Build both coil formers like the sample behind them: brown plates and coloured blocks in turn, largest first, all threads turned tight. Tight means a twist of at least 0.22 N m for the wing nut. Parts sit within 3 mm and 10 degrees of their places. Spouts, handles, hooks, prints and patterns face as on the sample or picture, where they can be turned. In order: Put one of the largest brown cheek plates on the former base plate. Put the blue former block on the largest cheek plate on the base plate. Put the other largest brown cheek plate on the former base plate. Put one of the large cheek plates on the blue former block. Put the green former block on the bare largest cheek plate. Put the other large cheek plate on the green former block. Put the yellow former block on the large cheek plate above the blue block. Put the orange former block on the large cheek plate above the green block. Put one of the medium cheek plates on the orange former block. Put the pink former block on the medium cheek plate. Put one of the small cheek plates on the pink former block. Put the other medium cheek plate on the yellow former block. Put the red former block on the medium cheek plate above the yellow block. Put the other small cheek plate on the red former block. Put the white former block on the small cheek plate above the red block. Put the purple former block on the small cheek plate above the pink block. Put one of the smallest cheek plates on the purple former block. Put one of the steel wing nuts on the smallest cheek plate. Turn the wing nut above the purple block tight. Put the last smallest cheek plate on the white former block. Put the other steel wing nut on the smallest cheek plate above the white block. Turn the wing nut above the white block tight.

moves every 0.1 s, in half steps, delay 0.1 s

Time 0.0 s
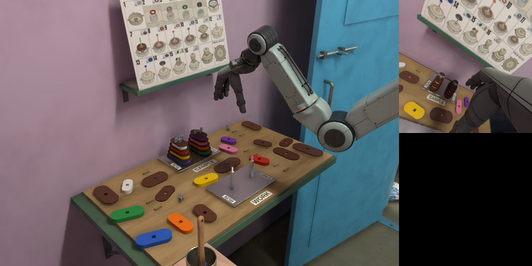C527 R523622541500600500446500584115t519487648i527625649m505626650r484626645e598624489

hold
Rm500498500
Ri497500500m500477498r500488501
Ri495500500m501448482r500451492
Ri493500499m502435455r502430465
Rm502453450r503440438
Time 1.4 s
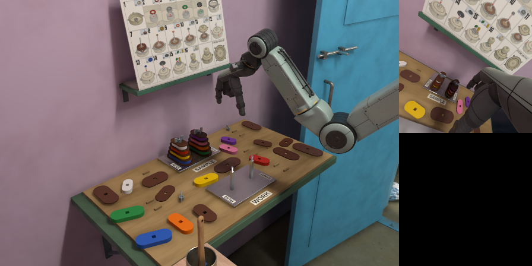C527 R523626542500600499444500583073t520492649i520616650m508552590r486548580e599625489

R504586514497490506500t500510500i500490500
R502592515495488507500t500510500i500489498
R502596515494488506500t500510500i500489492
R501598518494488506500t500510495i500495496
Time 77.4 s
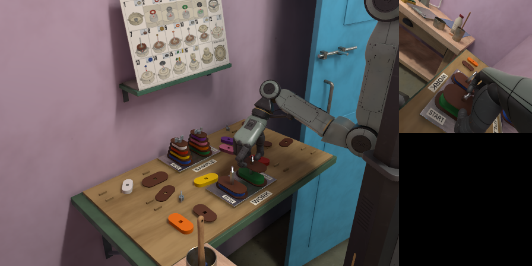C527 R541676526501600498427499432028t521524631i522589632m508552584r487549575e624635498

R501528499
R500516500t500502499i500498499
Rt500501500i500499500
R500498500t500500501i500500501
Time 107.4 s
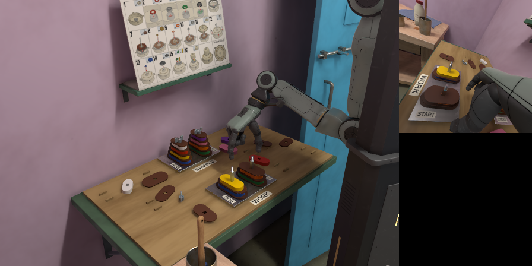C527 R537670541510598485405505469060t522503648i519611650m508553589r487549579e623635512

R478512578504560504500
R478514578506560503500
R480516577507560501500
R478518576509558503500
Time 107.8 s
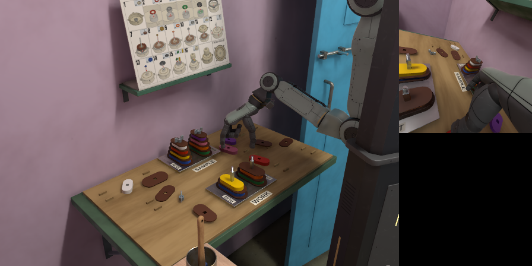C527 R532672559501599485401503514061t519502648i519611650m508553589r487549579e623635511

R479518568507554504500
R482518560506548503500
R487520546506534500500
R492520529506522500500
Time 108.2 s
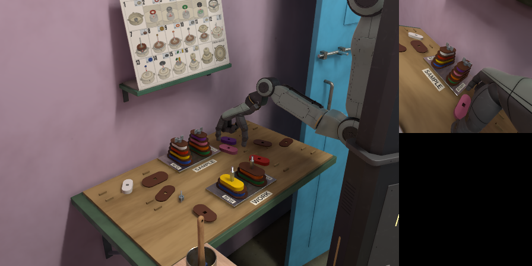C527 R527676574494599489415501552061t519502648i519611650m508553589r487549579e622635512

R496512513503512500500
hold
hold
hold
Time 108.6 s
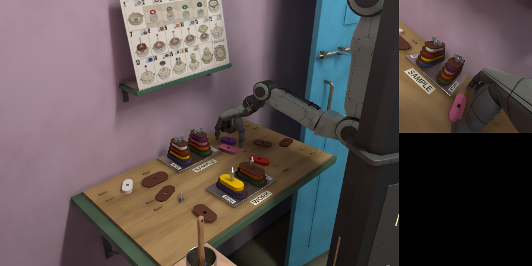C527 R526679578494599491421500561061t519502648i519611650m508553589r487549579e621635513

R497514500
R497526500500498500500
R500532500
R500532500501498501500t500503500
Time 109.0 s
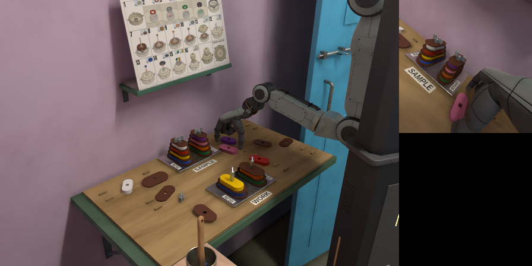C527 R526682578494599492420500560061t519502648i519611650m508553589r487549579e621635513

R501526499t500506500i500496500
R501516499t500506500
Rt500506500
Rt500506500i500496500
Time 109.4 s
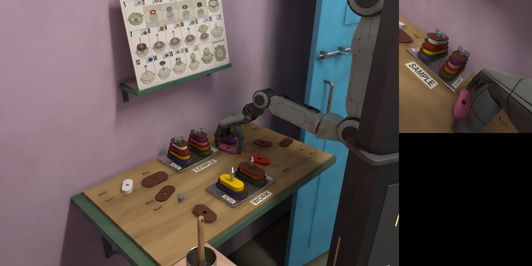C527 R526687578493599492420499560056t519505648i520608650m508553589r487549579e622635513

Rt500506499
Rt500506498i500496500
Rt500507496i500496500
R501504501t500507500i500496500
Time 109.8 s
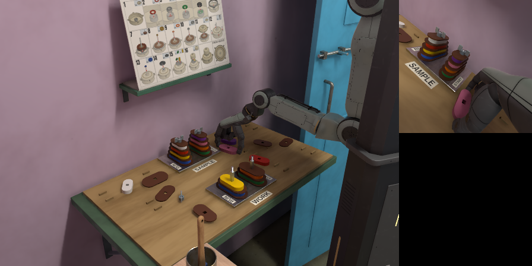C527 R526687578493599492420499560052t519508647i519606650m508553589r487549579e622635513

R501500501t500513502i501486500m500500497r500500497
R500486500t501522501i502477499m500500496
R500466497t501523500i502475499r500500496
R504440490t502524498m500500496r500500497
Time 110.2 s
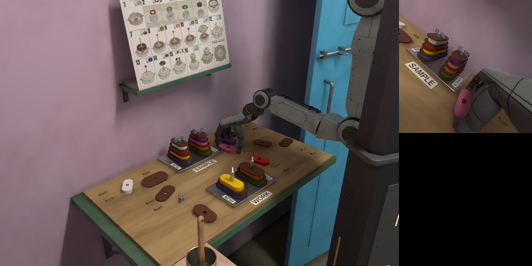C527 R526686578493599492420499560050t519509648i520605650m508553587r487549577e622635512

R508422477500502500500m500500496r500500497
R513418457500506500500t502525498m500500496r500500497
R518422440499506499500t501524498m500500496r500501497
R522436424499508499500
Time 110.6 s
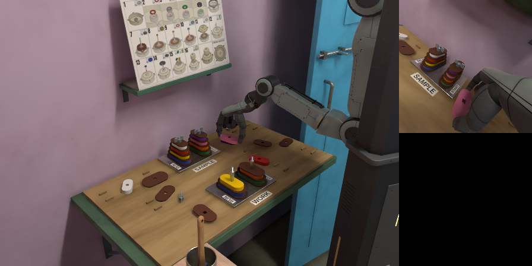C527 R528670573493599493421499562049t520510649i520605650m508553582r487549573e625635511

R527452413499510499500m500500497r500501497
R529468411499510499500m500500497r500501497
R527478416499508501500
R523486420499508501500m500501498r500501498
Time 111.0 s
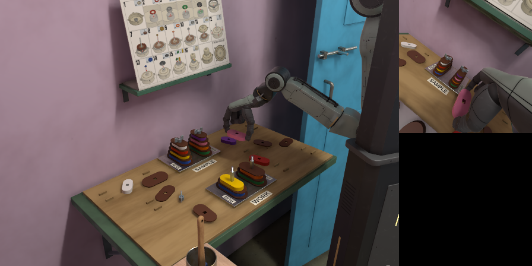C527 R533659555493600494426499567049t519510649i520605650m508553578r487550570e636633508

R522494427499506499500
R521496432499506499500
R518498434497506500500
R518500437497506500500
